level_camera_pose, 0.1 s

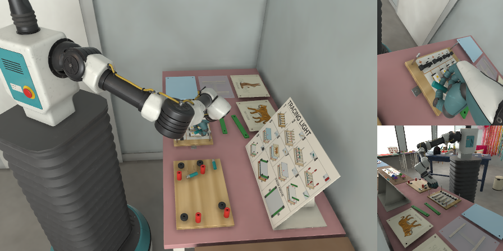R 52 841 1002, -1 100 0, -53 -1 85, 3, tips 18 34 106, 19 58 107, 6 45 63, -10 42 56, -22 41 51. Base. Camera 906, 0 62 78, 100 -1 0
R513710501499600500447499585003t500500500i500500500m500500500r500500500l500500500 B500500500

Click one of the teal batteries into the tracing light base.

R511710505500600500464500593000t500503499i501495498m500499501r500499501
